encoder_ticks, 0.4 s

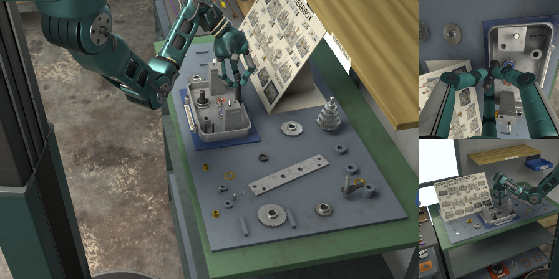R joints -65 29 93 -55 -103 -119, 384 357 1020, 22 -7 -97, -92 31 -23, 10, tips 0 -12 151, 11 7 152, -13 7 151. Torso joints 768. Base. Camera 385 -923 1941, -5 75 -66, 100 6 -1
1313,2378,3102,1423,873,691,10,0,-12,151,11,7,152,-13,7,151,768,0,0,2048

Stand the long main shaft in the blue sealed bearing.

1259,2376,3053,1410,836,775,31,0,16,132,-25,-14,118,23,-13,119,768,0,0,2048
